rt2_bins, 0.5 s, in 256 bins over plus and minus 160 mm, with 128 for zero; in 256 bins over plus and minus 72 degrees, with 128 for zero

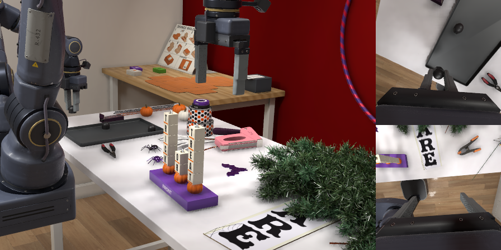R 321 -500 383, 0 0 -100, 0 -100 0, 110. L 398 494 103, 0 0 -100, 42 -91 0, 27. Base. Camera -251 -1272 571, 53 80 -27, 84 -54 3

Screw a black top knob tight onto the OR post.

0 128 128 128 128 128 128 0 128 96 131 128 128 134 203 128 128 128
